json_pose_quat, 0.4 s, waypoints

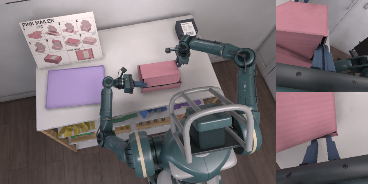R 552 -124 885, 1 4 -100, 100 1 1, 20. L 451 106 902, -14 -96 -25, -94 5 34, 2. Base. Camera -88 237 2032, 40 -7 -91, -20 -98 -2
{"right": {"position": [0.552, -0.124, 0.885], "rotation": [0.012, -0.704, -0.710, -0.019], "gripper": 0.020}, "left": {"position": [0.451, 0.106, 0.902], "rotation": [0.528, 0.616, -0.495, 0.311], "gripper": 0.002}, "base": [0.000, 0.000, 0.000]}

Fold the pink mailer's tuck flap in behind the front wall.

{"right": {"position": [0.551, -0.126, 0.871], "rotation": [0.010, -0.704, -0.710, -0.012]}, "left": {"position": [0.457, 0.106, 0.898], "rotation": [0.504, 0.599, -0.521, 0.342], "gripper": 0.000}}
